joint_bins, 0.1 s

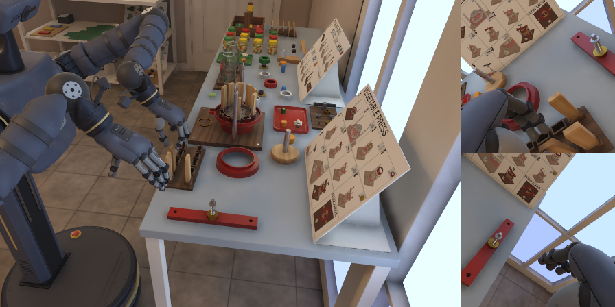R joints 98 61 -63 120 79 -98 55, 478 -247 203, 0 0 -100, 100 0 0, 96, tips 15 -12 123, 21 106 124, 4 106 125, -13 107 122, -28 104 102. L joints 118 21 -102 115 76 -80 95, 479 7 118, 0 0 -100, -100 1 0, 19, tips 15 -30 125, 24 -64 126, 6 -64 125, -10 -40 66, -22 -39 59. Torso joints 579. Base. Camera 730 -795 689, -8 81 -59, 99 13 4

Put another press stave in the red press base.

128 128 128 128 128 128 128 255 128 128 128 128 128 128 128 128 128 128 128 128 128 128 128 125 128 126 129 124 129 131 51 128 128 128 128 128 128 128 128 128 128 128 128 128 128 128 128 128 128 128
